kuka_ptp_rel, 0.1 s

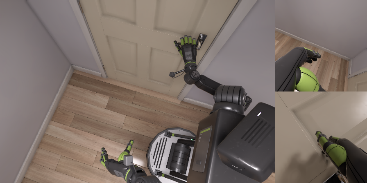R joints -34 19 26 135 129 70 -129, 239 -566 986, 3 -80 -60, 46 -52 72, 0, tips 65 96 80, 23 81 105, 5 84 111, -13 78 106, -31 68 91. L joints 80 46 -52 139 65 -98 135, 406 88 1175, 24 -69 -69, -81 -53 25, 96, tips 15 12 123, 21 -106 124, 4 -106 125, -13 -107 122, -28 -104 102. Torso joints 465. Camera 316 104 1940, 10 -32 -94, -95 -30 0

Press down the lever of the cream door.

R: PTP_REL {A1 -0.27, A2 0.25, A3 -0.81, A4 -0.70, A5 0.13, A6 0.81, A7 -1.71}
